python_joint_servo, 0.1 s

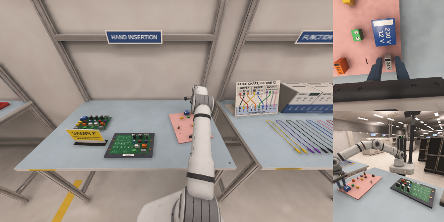R joints 29 60 50 0 69 67, 697 -348 31, 0 0 -100, 99 -11 0, 27. Torso joints 474. Base. Head -17 38. Camera 6 124 658, 75 -24 -61, -30 -95 0
arm.servo_j([0.501, 1.052, 0.879, 0.004, 1.210, 1.176])
arm.gripper.move(0.027)
torso.move(0.474)
base.move(0.000, 0.000, 0.000)
head.move(-0.304, 0.660)

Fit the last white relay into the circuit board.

arm.servo_j([0.501, 1.050, 0.883, 0.004, 1.207, 1.176])
arm.gripper.move(0.000)
